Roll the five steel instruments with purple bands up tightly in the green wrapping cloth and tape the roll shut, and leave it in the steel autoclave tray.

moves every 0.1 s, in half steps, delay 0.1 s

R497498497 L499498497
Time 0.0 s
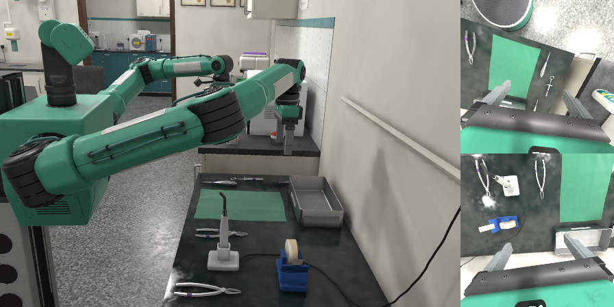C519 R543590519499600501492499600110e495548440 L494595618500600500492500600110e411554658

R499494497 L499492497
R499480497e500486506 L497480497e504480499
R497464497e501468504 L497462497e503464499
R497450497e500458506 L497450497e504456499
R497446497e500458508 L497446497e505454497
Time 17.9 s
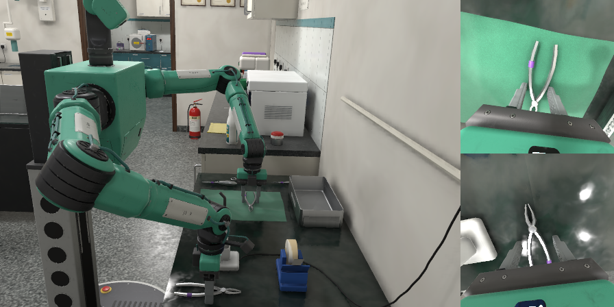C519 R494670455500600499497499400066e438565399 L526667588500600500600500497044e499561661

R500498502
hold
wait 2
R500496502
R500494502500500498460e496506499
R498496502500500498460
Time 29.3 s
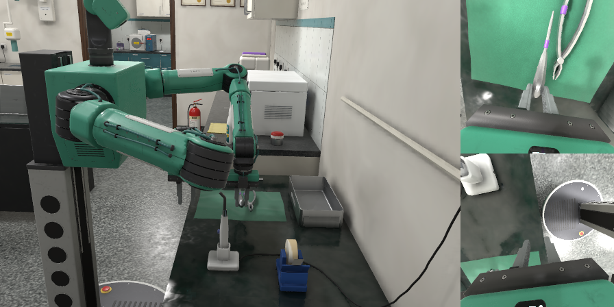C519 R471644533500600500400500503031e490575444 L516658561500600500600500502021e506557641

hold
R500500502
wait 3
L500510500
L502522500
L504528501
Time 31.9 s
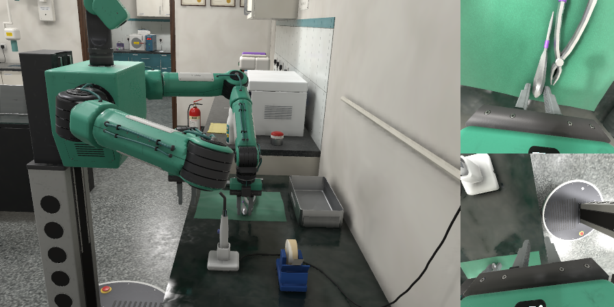C519 R471644533500600500400500503031e490575444 L519667561500600500600500502028e506563640

hold
R509504530 L498484500
R521508561 L498470500e500478500
R525510572 L498458502
R521510563 L499450506
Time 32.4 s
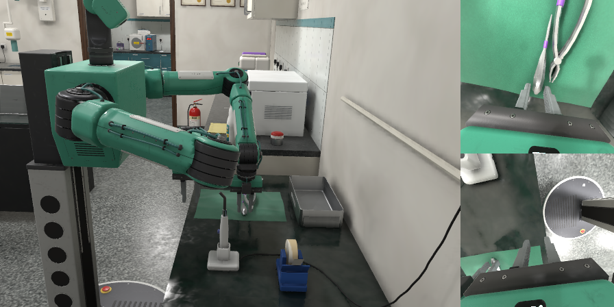C519 R474645541500600500400500503031e493576450 L519663561500600500600500502028e506560640

R512506537 L500434522500496500500
R502500513 L502422545500488500500
L507438585500464500500e469456582
L509464616500440500500e457468602
L510482632502422500500e449486609
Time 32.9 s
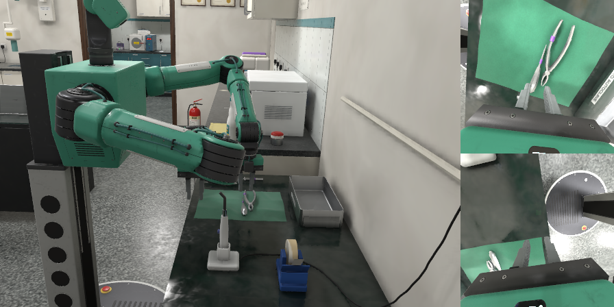C519 R476646548500600500400500503031e496578459 L520647575500600500598500521028e502549653

L510490634502412500504e444494606
L508494632502406500500e439498599
L509492628500406500500e428518603
L511492630502406500500e423530600
L510494632502410500504e421520587
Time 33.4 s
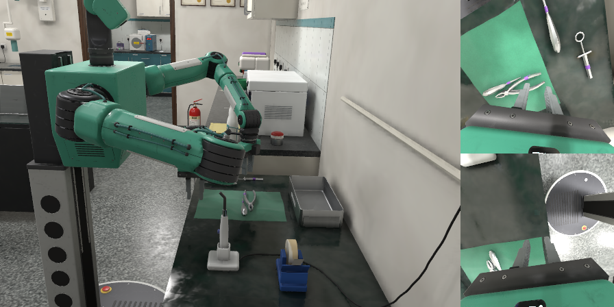C519 R476646548500600500400500503031e496578459 L523644611500600499550500587032e484548682

L511494628502422500500e423508573
L510494620500436500500e428518562
L508494601502462500500e440526548
L504494576
L501496539
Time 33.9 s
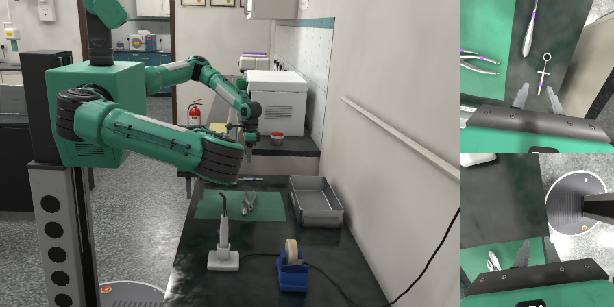C519 R476646548500600500400500503031e496578459 L525643643500600500495500600036e463554702

L500496510
hold
L498498498500500500500
L498498498
L498502498
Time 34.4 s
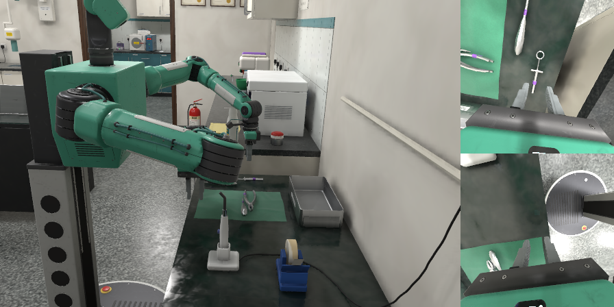C519 R476646548500600500400500503031e496578459 L526643646499600500496500600036e460555704

L503522496
L505546495500502500500
L505562493500504500500
L503568494500504498500
L501564494e528522481
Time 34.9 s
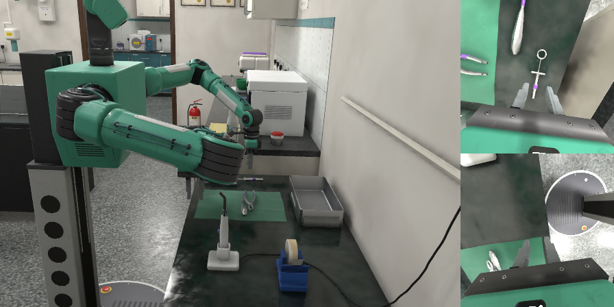C519 R476646548500600500400500503031e496578459 L527654645499600500498500600036e464558702

L500554498
L498540498
L496530499
L498516498
L498508498
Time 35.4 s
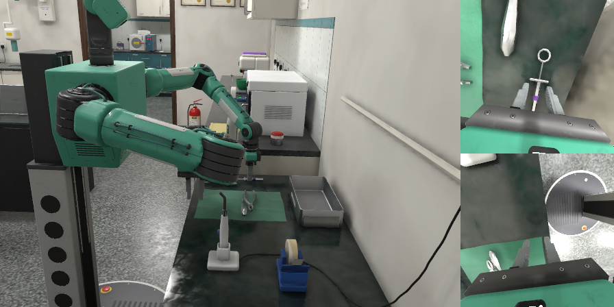C519 R476646548500600500400500503031e496578459 L527667645500600500498500600036e468563699

L498502498
hold
hold
L498498500500500500464
hold
hold
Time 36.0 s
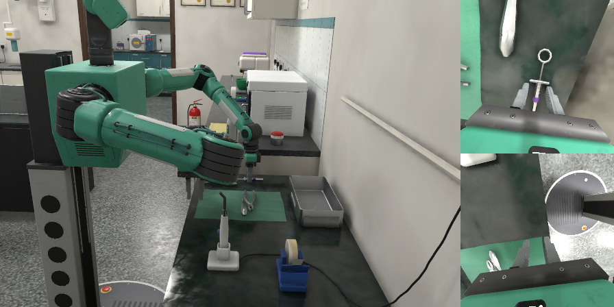C519 R476646548500600500400500503031e496578459 L527668645500600500498500600029e468564698

hold
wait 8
L499496496
hold
hold
hold
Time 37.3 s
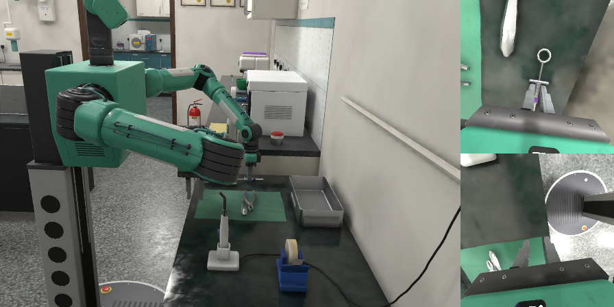C519 R476646548500600500400500503031e496578459 L527668645500600500498500600012e469564698

L498488500
L498474498
L498446491500504500500
L496424477500514500500e495468503
L496422446500540500500e514466488
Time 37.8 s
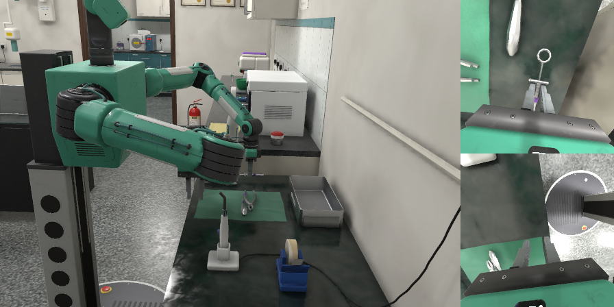C519 R476646548500600500400500503031e496578459 L527660644500600500501500600012e467562699

L495434416500566500500e536472470
L494460399502580502500e553482455
R500498498 L493480397500586500500e558490448
L492490401500586500500e560494442
L491494405500586500500e558498440
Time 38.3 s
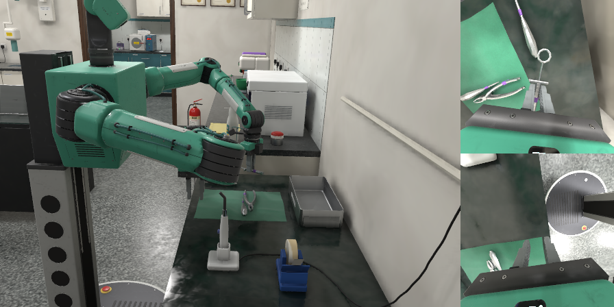C519 R477646548500600500400500503031e496578459 L527648620500600500562500578012e476555692

L492494401498586500500e557500433
L493496397498584500500e555500431
L491508395500580500500e557512421
L493520397500572500500e557516413
L494540424498546500500e541526432
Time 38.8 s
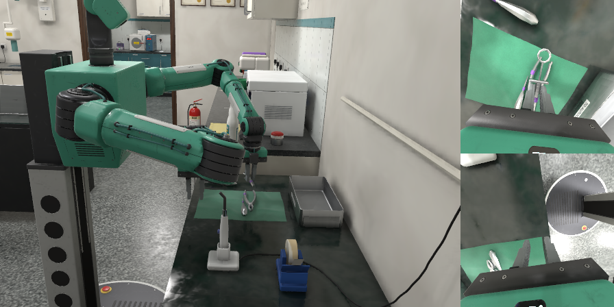C519 R476646548500600500400500503031e496578459 L525649593499600501599501512012e492555674

L495546458498518500500
L496532487
hold
L498498502500500498500
hold
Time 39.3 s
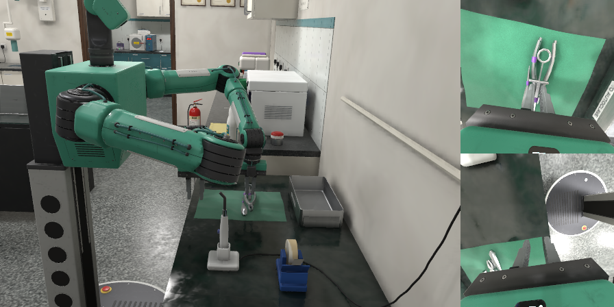C519 R476646548500600500400500503031e496578459 L525657585500600500600500497012e498560664

L500498500500500500500
hold
L498498500
L498500500
L500510500
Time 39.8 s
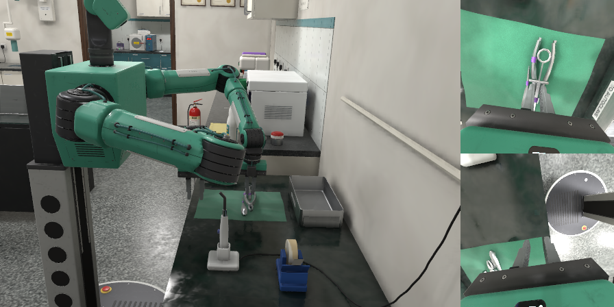C519 R476646548500600500400500503031e496578459 L525657585500600500600500497012e498560664

L502520498
L502522498
L500520500
L498510500
L498502500500500500510
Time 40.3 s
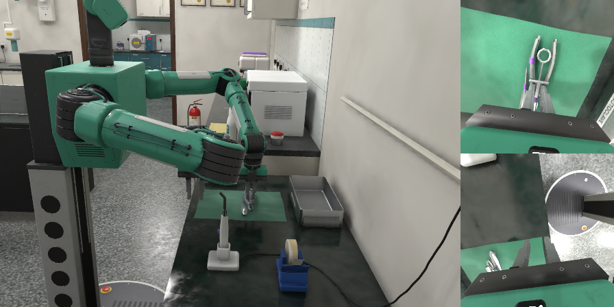C519 R476646548500600500400500503031e496578459 L525662585500600500600500497012e498563663

L498498500500500500507
hold
hold
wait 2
L498484500
L498470500
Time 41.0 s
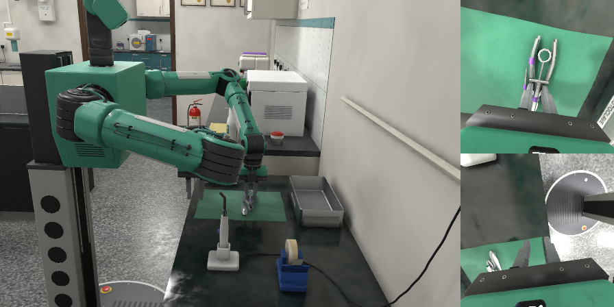C519 R476646548500600500400500503031e496578459 L525662585499600500600501497019e498564663

L498456500e497476506
L495450503500498500500e494472509
L485444524500486500500e482466531
L471446547500468500503
L459458566500442500500
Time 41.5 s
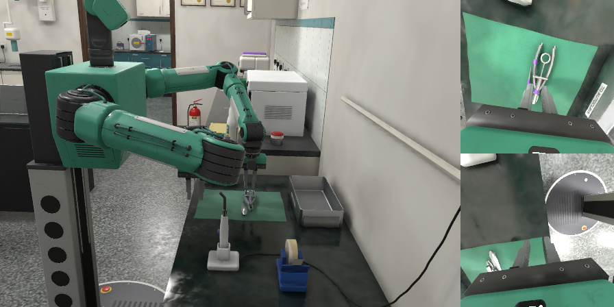C519 R477646548500600500400500503031e496579459 L524650589500600500600500505019e496557667

L454476573502420500507
L456488571502410500500e452496564
L461492566502408500508e453496558
L462494564500410502500e449498556
L457494565500410502509
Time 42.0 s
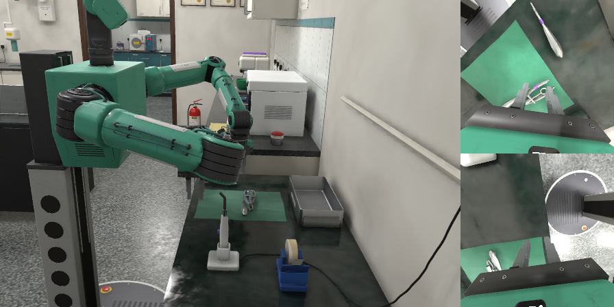C519 R476646548500600500400500503031e496578459 L513645607500600500569500573036e482553685

L454492571502410500500
L454490575502416500500
L459492570500440500500
L465494557500468500500
L478496531
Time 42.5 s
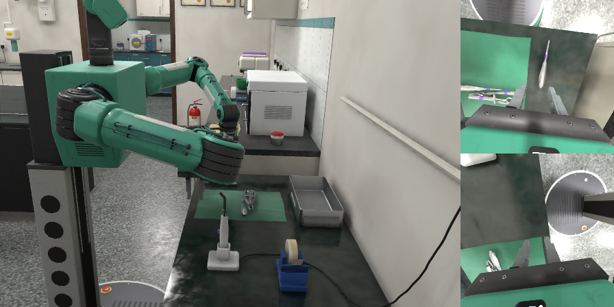C519 R476646548500600500400500503031e496578459 L501643627500600499506501600045e462555703

L492496509502498502500
hold
hold
L513520498e518502489
L527544499500502498500e532506481
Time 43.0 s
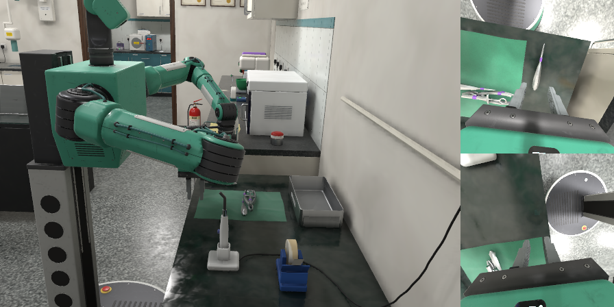C519 R477646548500600500400500503031e496578459 L500643629499600500504500600045e457556706

L533560498
L533566498500502500500
L520564500500502500500
L510556500
L502542498
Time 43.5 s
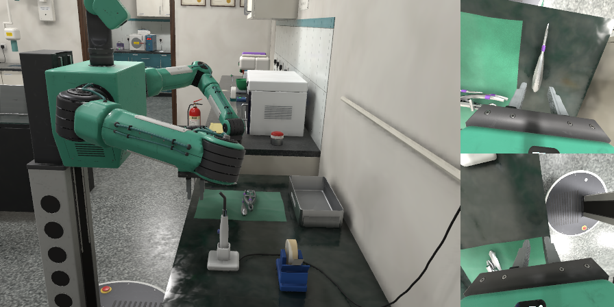C519 R477646548500600500400500503031e496578459 L508660629499600500505500600045e466561700

L500530498
L498518498e502518498
L498510500e498518502
L498504500e500514498
hold
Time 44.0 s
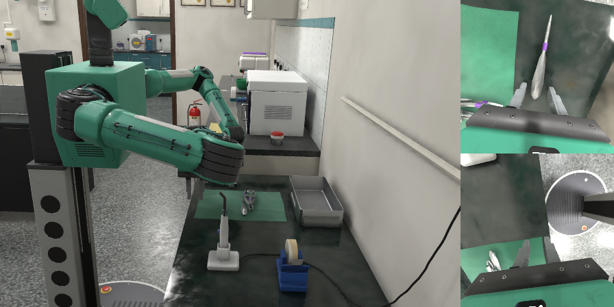C519 R476646548500600500400500503031e496578459 L508667630499600500505500600045e467566699

hold
L498496498500500500460
L498496498500500500460
L498498498500500500460
hold
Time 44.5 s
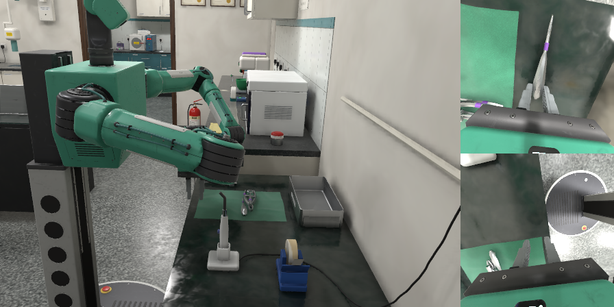C519 R476646548500600500400500503031e496578459 L508667629499600500505500600022e467566699

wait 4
L498488500
L498474498
L502446490500502498500
L507422475500510500500
L518424438500534500500
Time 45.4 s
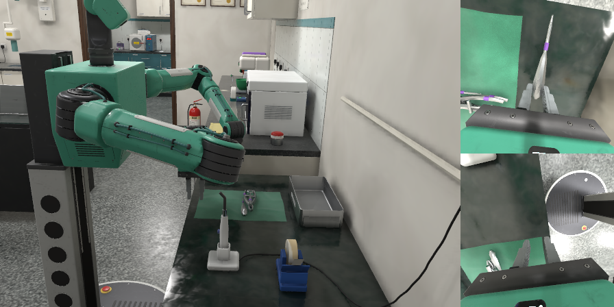C519 R476646548500600500400500503031e496578459 L509659628500600500507500600021e466564700

L532440402500560500500e577470437
L540464383500578500500e596478410
L541484379500588500500e593488401
L536494383500590500500e584500398
L536494385498590500500e574500396
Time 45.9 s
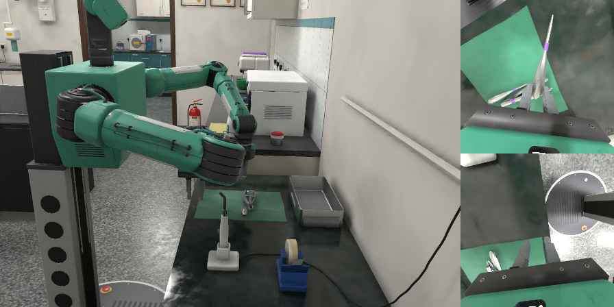C519 R477646548500600500400500503031e496578459 L519648601499600500566500575021e484558684

L538494383498590498500
L539496379498588498500
L539510379498582500500
L535526388498568500500e543530388
L524544425498542498500e527530418
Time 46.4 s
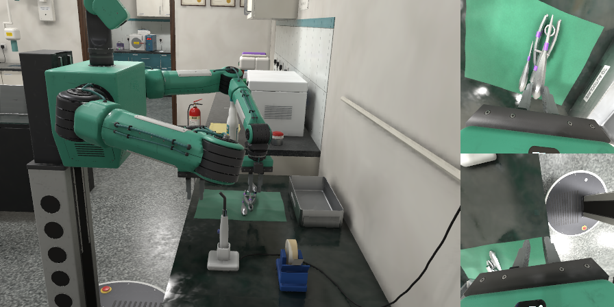C519 R476646548500600500400500503031e496578459 L529649569499600500600501506021e502560655

L511554463
L504536491500502498500
L500512500
hold
hold
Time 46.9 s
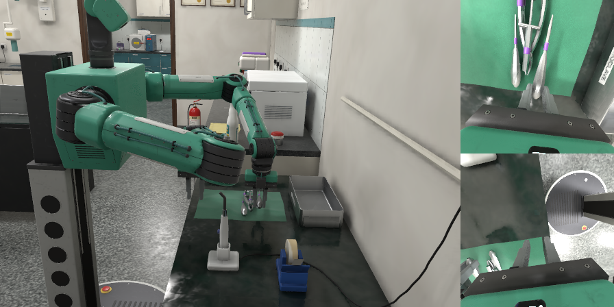C519 R476646548500600500400500503031e497579459 L532658561500600500600500493021e506566642

hold
hold
L497498504
hold
L500498502
hold
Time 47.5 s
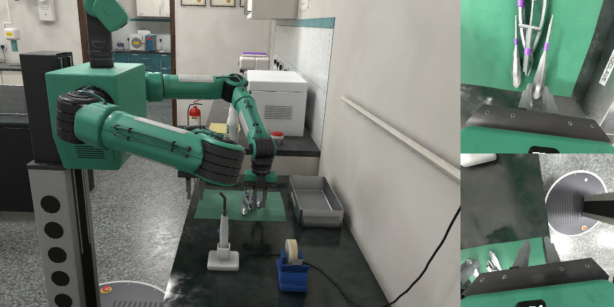C519 R476646548500600500400500503031e497579459 L532658562500600500600500493021e505566643

hold
hold
L498516500e499508492
L498534500e499520492
L492540501e499524494
L487534502e501518492
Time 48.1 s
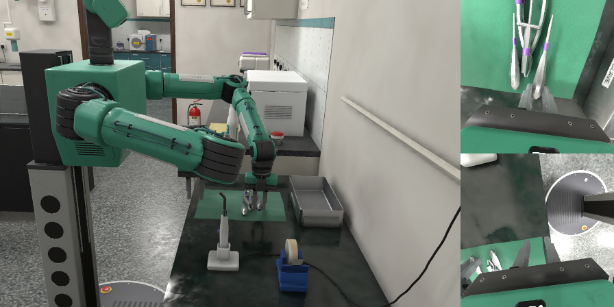C519 R477646548500600500400500503031e496577459 L532662562500600500600501493021e506568642

L490514500e501510494
L496502499500502500510
L498500502500500500507
L498498502500500500500
hold
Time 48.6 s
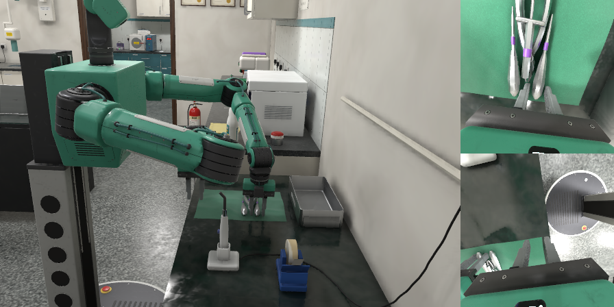C519 R476646548500600500400500503031e496578459 L531667562500600500600500493031e506571641

hold
hold
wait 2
L498484500
L498470500
L498458500
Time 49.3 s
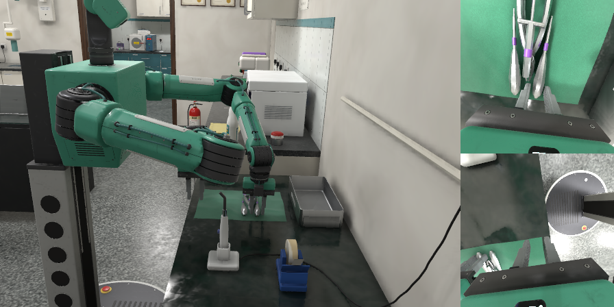C519 R476646548500600500400500503031e496578459 L531665562500600500600500493029e505570642

L496450501
L484434511e496460524
Re500498498 L466428528e488452541
L436442551500498500500e480458561
L412466571e471470578
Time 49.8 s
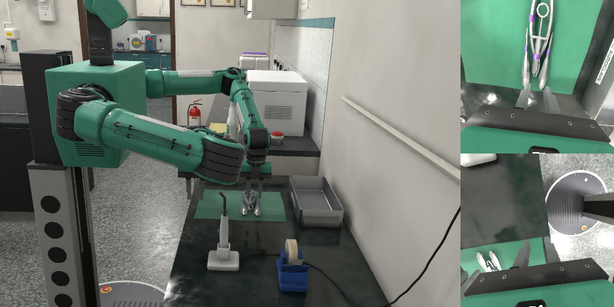C519 R476646548500600500400500503031e496578459 L526649566500600500600500493029e504560648

L400482579500496502500
R499500506 L396492580500496502500
R506500532 L395496582
R511504561500500500497 L397500583502498502497e450500582
R517514586 L400508579502496502500e452500574
